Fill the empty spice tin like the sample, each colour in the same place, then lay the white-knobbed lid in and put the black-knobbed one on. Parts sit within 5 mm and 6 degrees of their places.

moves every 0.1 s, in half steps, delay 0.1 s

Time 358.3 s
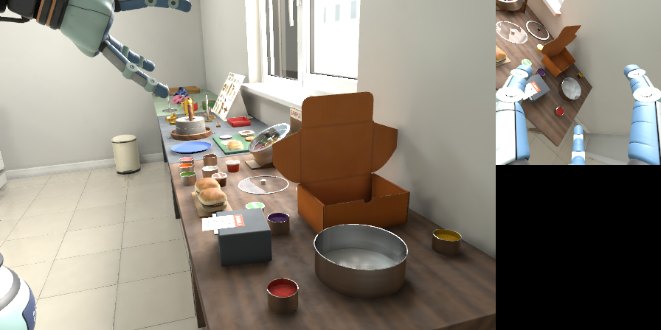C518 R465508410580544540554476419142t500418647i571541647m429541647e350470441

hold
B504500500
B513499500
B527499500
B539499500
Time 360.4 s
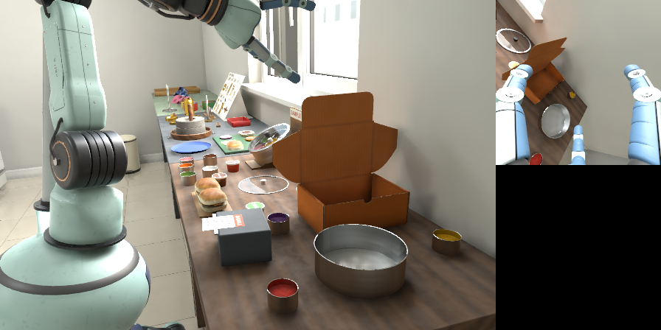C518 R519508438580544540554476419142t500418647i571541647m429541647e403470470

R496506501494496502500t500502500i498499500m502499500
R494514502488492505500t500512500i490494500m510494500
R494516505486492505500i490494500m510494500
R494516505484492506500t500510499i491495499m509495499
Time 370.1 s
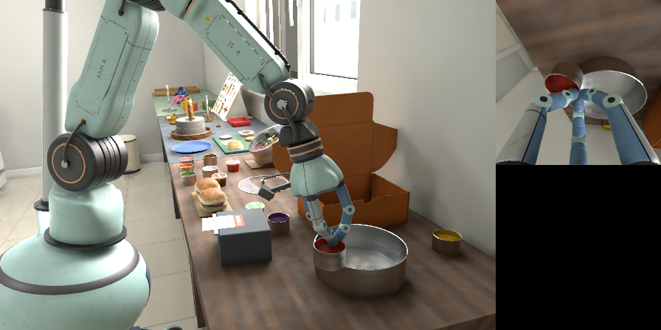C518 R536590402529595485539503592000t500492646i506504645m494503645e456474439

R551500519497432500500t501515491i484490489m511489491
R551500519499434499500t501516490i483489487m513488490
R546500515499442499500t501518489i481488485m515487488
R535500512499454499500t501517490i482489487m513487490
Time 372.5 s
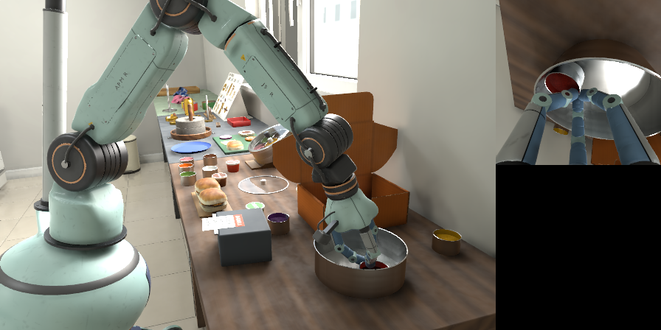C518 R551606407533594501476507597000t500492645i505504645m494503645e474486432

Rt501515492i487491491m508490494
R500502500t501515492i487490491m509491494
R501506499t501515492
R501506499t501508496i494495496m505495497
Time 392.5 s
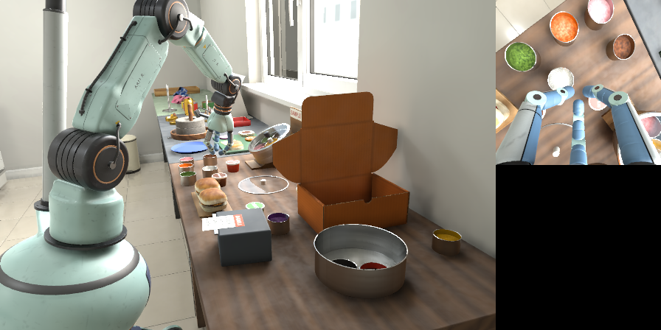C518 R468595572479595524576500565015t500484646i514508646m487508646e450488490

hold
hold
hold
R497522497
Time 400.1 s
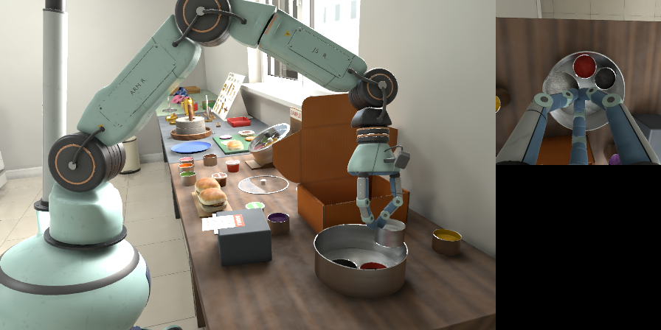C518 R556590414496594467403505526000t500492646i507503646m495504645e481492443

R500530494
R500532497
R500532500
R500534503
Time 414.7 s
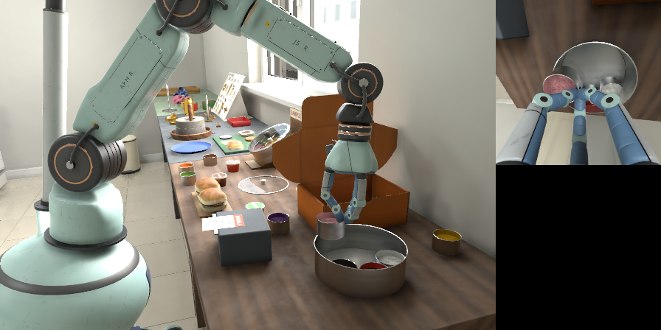C518 R544589417490599486596506473000t500492646i505502645m499504644e474486440

Rt500512493i485492490m512490491
hold
R501500501
R503510503500500497500t500513493m512490490
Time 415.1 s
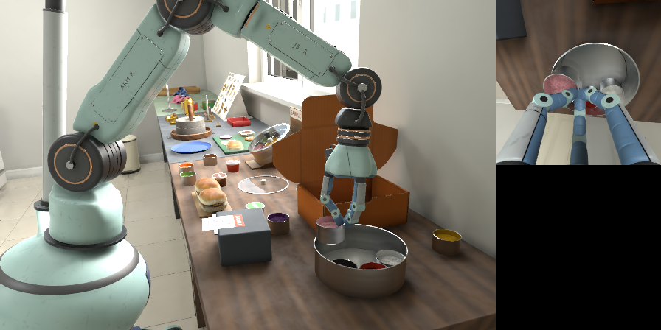C518 R543590417491599486596505474000t500491646i505502645m499504645e474486440

R502520506499502496500
R501528504
R501530501
R503532500
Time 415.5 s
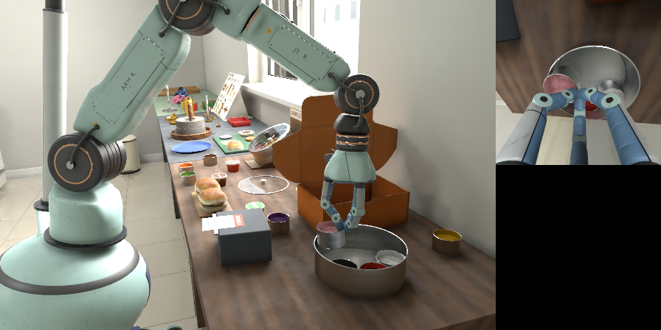C518 R544594418493599486596503473000t500491646i505502645m498504645e475487440

R500532500
R500534500
R500536500
R499530499
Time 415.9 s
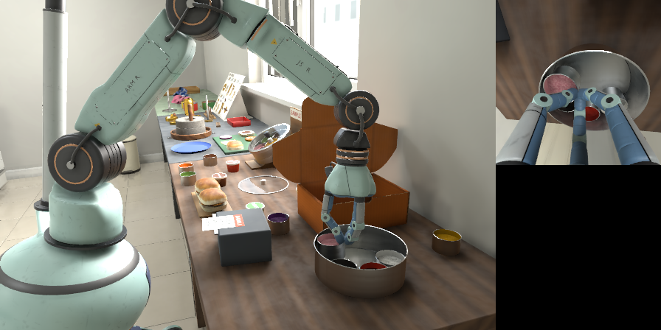C518 R544601418493599486596503473000t500491646i505502645m498504645e478490440

R496520498
R497510497
hold
R500500500
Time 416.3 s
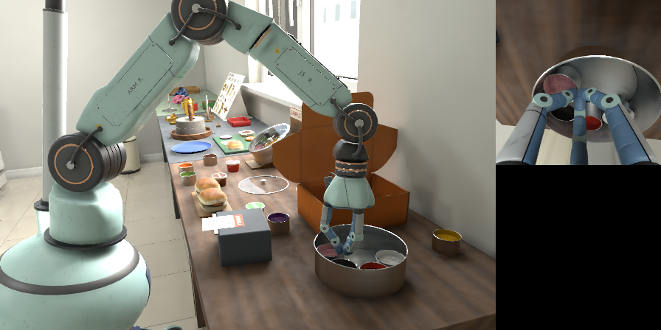C518 R544606417493599486596503473000t500491646i505502645m498504645e480491440

hold
hold
R497502500
R496504501t500510495i489494493m509492493
R496504501t500503499i496498498m503497498
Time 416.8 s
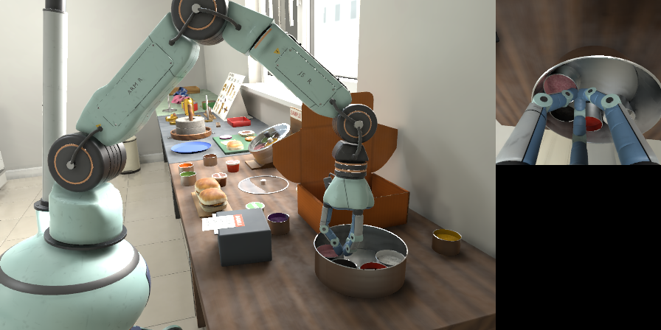C518 R543606417493599486596503473000t500491646i505502645m499504645e480491440

Rt500499500i501501500m499500500
Rt500497500i503501500m497501500
Rt500496500i504501500m497501500
Ri503501500
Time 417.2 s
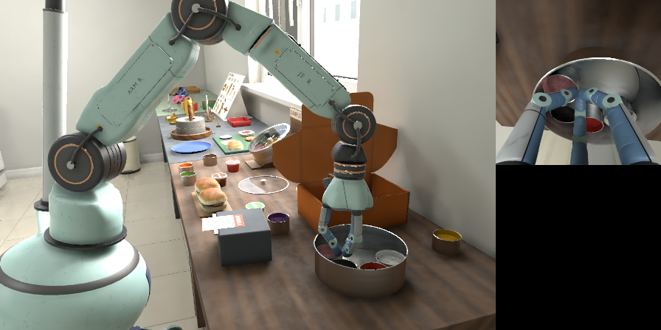C518 R543607418493599486596503473001t500489647i508504646m496506645e480491440

Rt500499500
hold
R500498500
R500494500
R500488500i500501500m497500500
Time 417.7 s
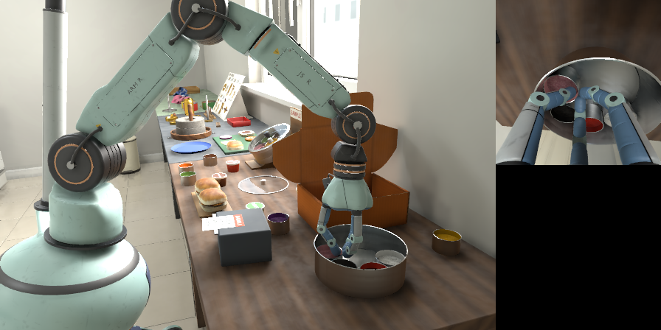C518 R543606418493599486596503473005t500487647i510505646m495506645e480491440

R499470501i501501500m496500500
R497448503m495501501
R493424507500498497500i502501501
R484410515503498492500
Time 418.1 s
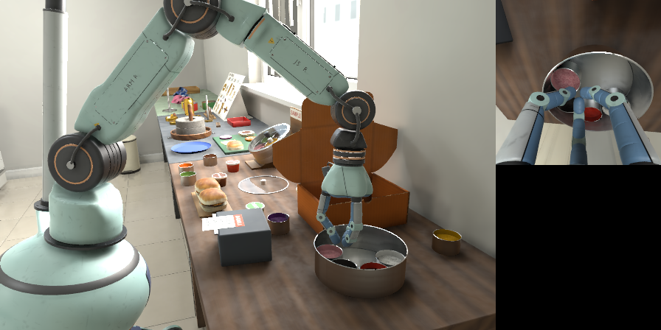C518 R542598418493599486596503473008t500487647i510506646m491506646e477488440

R461422535507500483500m498500501
R443446553510500475500t500499500i501501500
R430472565512500468500
R424492571513500467500
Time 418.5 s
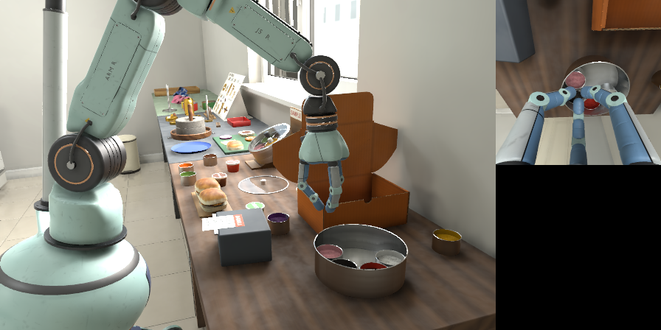C518 R534583427509599491596489474010t500487647i512506647m489507647e459476444

R423500573513498472500
R422500575513498478500
R420502576514500485500
R420502576513500491500
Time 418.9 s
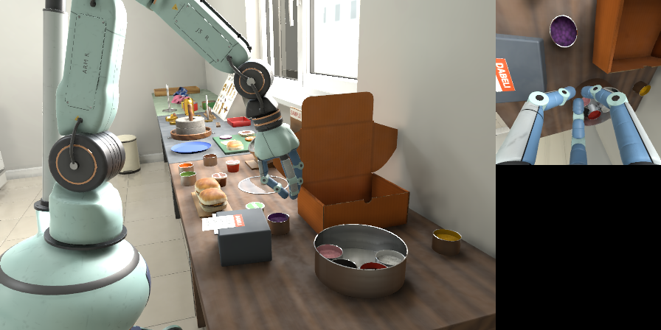C518 R517583443529596500592473472011t500486647i512507646m489507647e435467448

R423500576512500495500
R427500578511498501500
R431500585510498505500
R437500591510500505500t500499500m499501500
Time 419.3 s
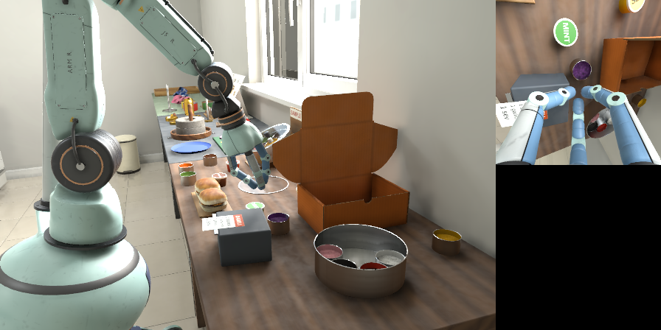C518 R501583460532595508591472470011t500486647i512507646m489507647e418465447

R446500596510500505500
R456500601508500506500
R466500603507500507500
R472500607507498507500i501501500m499500500
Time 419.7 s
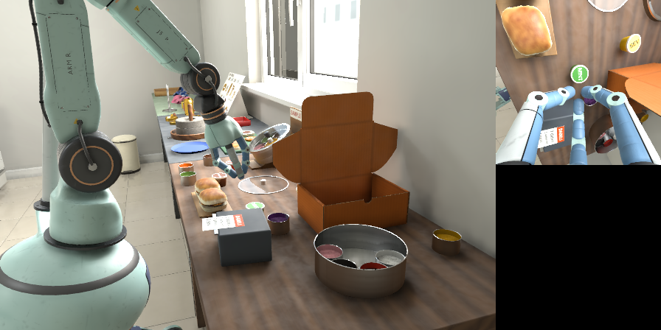C518 R489583481529595513592476469012t500485647i512507646m488507647e415464441

R478502611508498506500
R481500611508500506500
R482500609507500507500
R482500609507500507500t500499500
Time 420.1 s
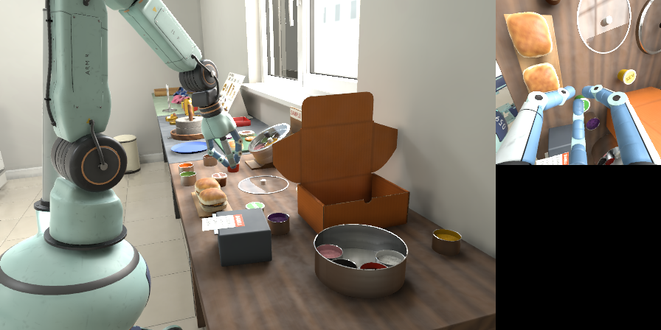C518 R484583504525595518593482468013t500485647i513508646m487507647e424465443

R481500611508500506500
R479502609508500506500
R481502611505498506500
R482500612505498506500
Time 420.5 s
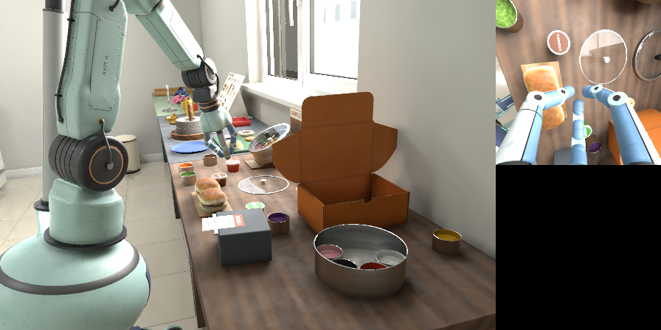C518 R479583525521595522594487467014t500485647i513508647m487507647e433467453

R481500611508500506500
R481500608508500506500i501500500m499501500
R481500608507500505500
R481502608507500505500
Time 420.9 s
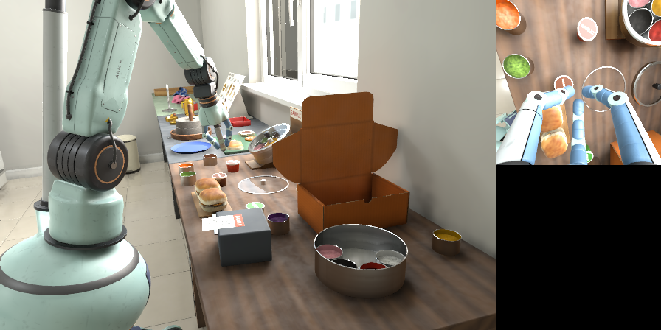C518 R474583551516595526594493467015t500484647i513508647m487508647e438472467

R481502608505500506500
R481500608505500506500t500499500
R479500609505500503500
R480502606504500502500
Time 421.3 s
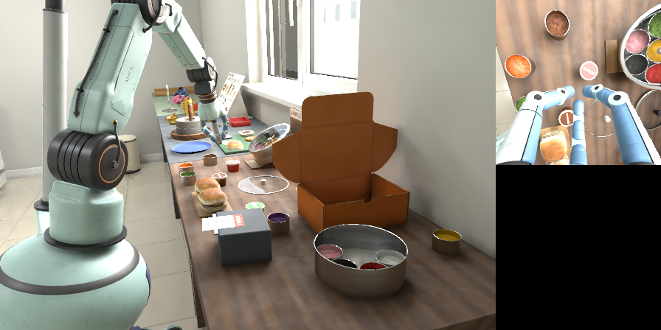C518 R469583575513595529594498467016t500484647i514508647m486508647e441479482

R480506606503500503500
R480516601
R484544581
R490566557503500500500
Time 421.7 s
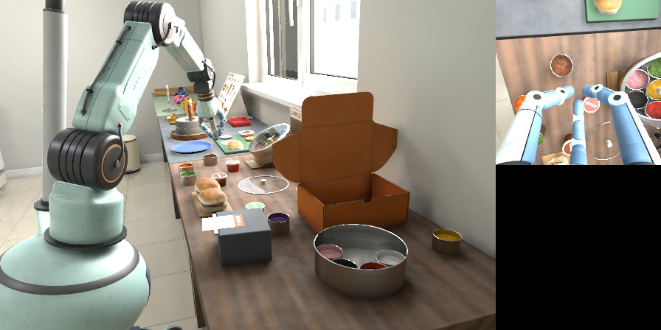C518 R465586597511595530594499467016t500484647i514508647m486508647e441490498

R495566531
R499550511
R500524500
hold
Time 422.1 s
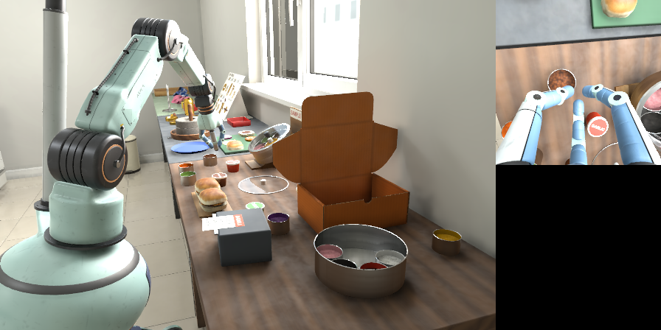C518 R464598603511595530594500467016t500484647i514508647m486508647e442499507

hold
hold
R500522500
R501542501
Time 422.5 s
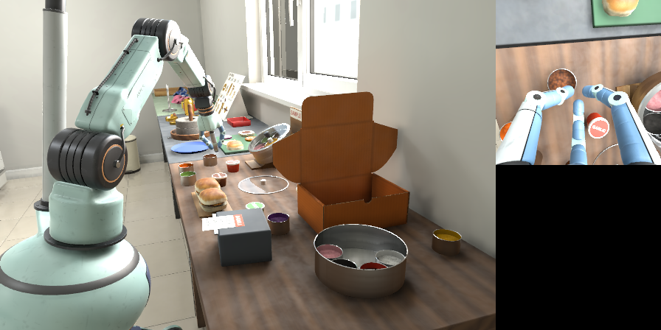C518 R464598603511594531594500467016t500484647i514508647m486508647e442500508

R500548503
R500540500
R500522500
hold
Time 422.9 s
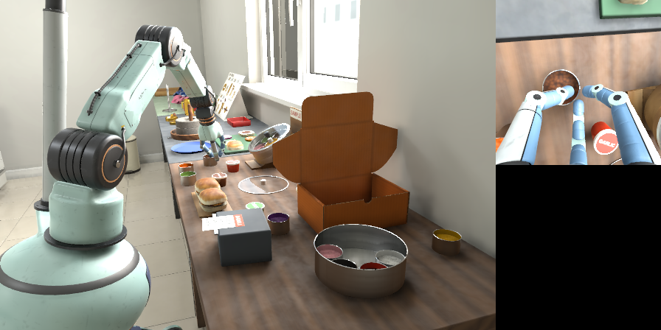C518 R464608603511595531594500467016t500484646i514508647m486508647e442503510

Rt500504500i496498500m505497500
hold
R501504499i496498500
Rt500504501i495497500m505497500
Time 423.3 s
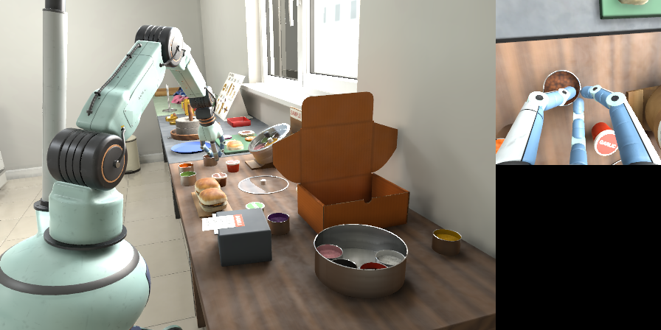C518 R463608603511594531594500467009t500487646i511506647m490506647e442504511

Rt500504501m505497500
Rt500504501i495497500m501499500
Rt500505500i500500499m500500499
Rt500504498i494496496m507495496
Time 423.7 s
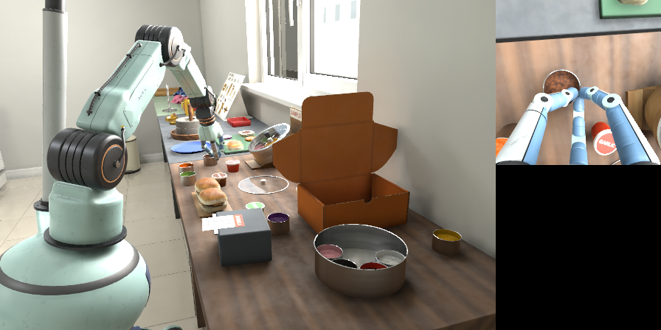C518 R463607603511594531594500467003t500491647i508505648m492506648e443503510

Rt500510494i485491490m517489490
Rt500516489i477486483m524485482
R500502500t500518488i476485481m523485481
R500480500i477486482m522486482
R500456500m521486483
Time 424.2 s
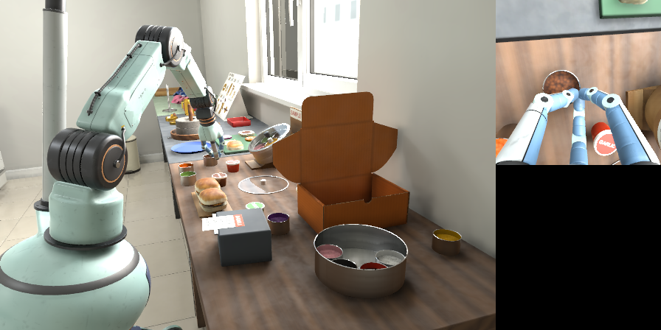C518 R464608603511595531594500467000t500493646i506504646m496504646e443504511

R500444500t500513493i483490488m515489489
R500450500i482490488m516489489
R500472500t500515491i480488486m518487486
Rt500517489i478487483m520486484
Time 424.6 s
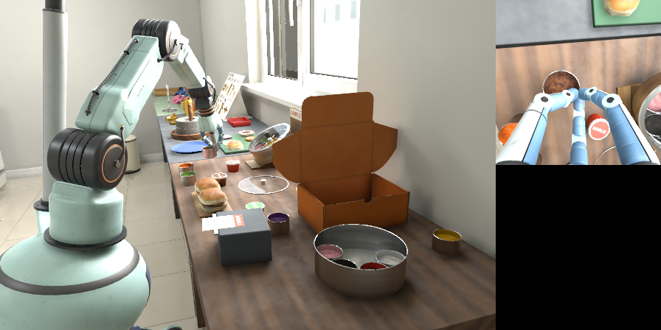C518 R464598603511594531594500467000t500492646i506504646m495504646e442499507

R500500500t500518488i477487482m521486482
Rm521486483
R500496500t500518489
R500476500
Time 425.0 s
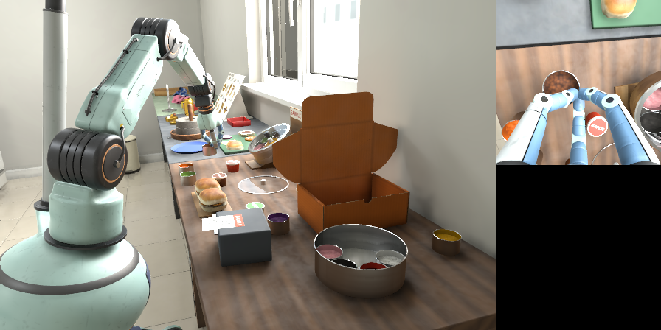C518 R464597603511595531594500467000t500492646i506503646m495504646e442499507

R500452497
R501426483500504500500
R505414466500510500500
R508426440500516500500
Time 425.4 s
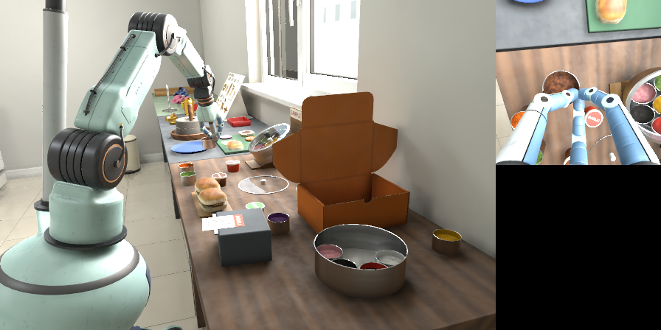C518 R464587602512595531594500465000t500492646i506503646m495504646e441495503

R511446416500522503500
R514468402500526503500
R517486396500528500500
R518498393500528500500
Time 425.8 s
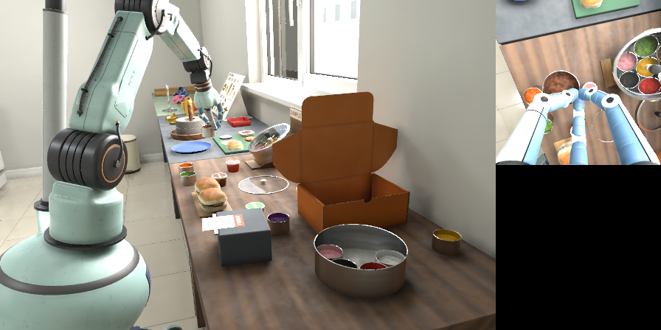C518 R466575585515594529588501452000t500492646i506503646m495504646e439482488

R515500393499528501500
R516500392499530501500m520485484
R516500395497528500500
R516500392497528500500
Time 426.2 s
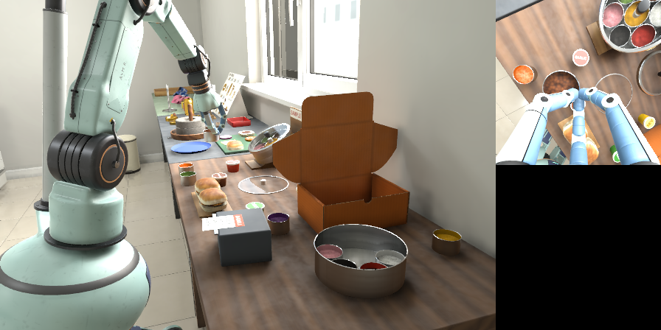C518 R470574562521594526575502434000t500492646i506503646m495504646e437473472

R516500392499528501500
R516500392500530500500
R516500395500530500500
R516500395499528501500
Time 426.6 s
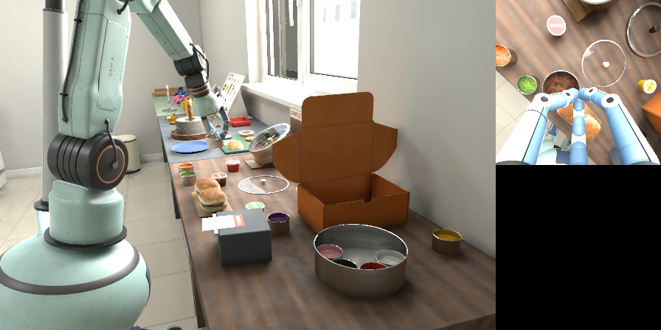C518 R474574538525594521560502420000t500492646i506503646m495504646e433468456

R516500395499528501500
R516500392497528500500
R516500392499528499500
R516500395500530500500
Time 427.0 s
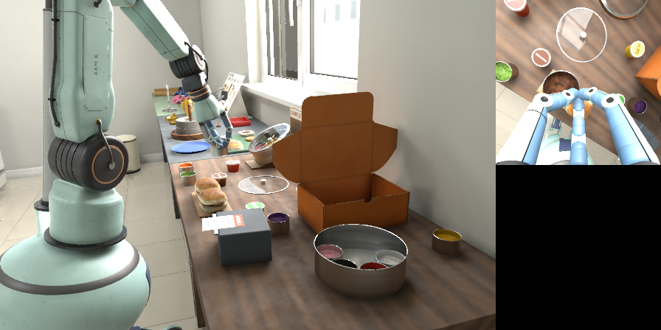C518 R477574515529594516542503409000t500492646i506503646m495504646e426465442

R516500395499530501500
R518500393499528501500
R518498393500528500500
R520498394499530499500
